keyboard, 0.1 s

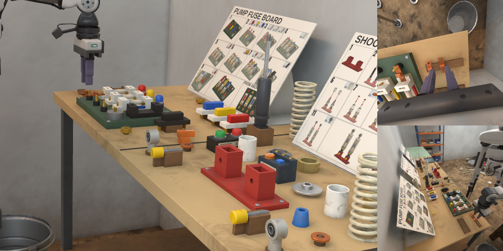R -271 387 1775, 0 100 0, -46 0 89, 24. Base. Camera 1208, 2 28 96, 100 -6 0

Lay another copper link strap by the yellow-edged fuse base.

> a1 f2
